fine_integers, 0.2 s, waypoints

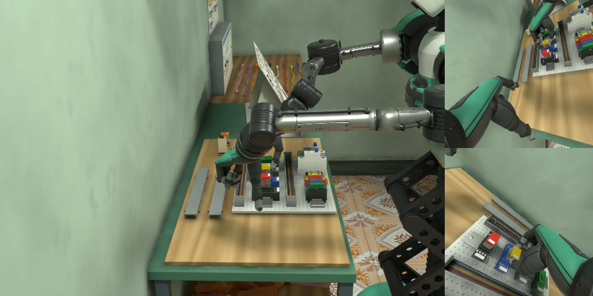R 521 95 93, 2 -2 -100, 100 -1 2, 13, tips 17 26 124, 17 64 126, 7 45 63, -10 43 56, -22 41 51. L 561 378 150, 1 -1 -100, -54 84 -1, 96, tips 15 12 123, 24 -104 125, 6 -106 125, -10 -40 66, -21 -39 60. Base. Camera 501 1376 664, 10 -92 -38, -100 -8 -5
52075,9473,9272,22105,21943,-44,1336,1676,2626,12419,1682,6445,12554,682,4480,6263,-997,4295,5560,-2173,4139,5110,56149,37798,15010,-8802,30137,-191,9600,1522,1182,12313,2366,-10444,12476,608,-10648,12515,-1008,-4033,6601,-2104,-3936,5975,0,0,0

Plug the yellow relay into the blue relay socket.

52099,9482,9931,22105,21929,-67,1460,1676,2526,12419,1681,6645,12554,682,4482,6254,-1008,4319,5515,-2104,4054,5192,56162,37807,15033,-8806,30135,-192,9600,1527,1206,12332,2353,-10583,12440,615,-10668,12512,-1018,-4017,6530,-2072,-3939,5976,1,0,1
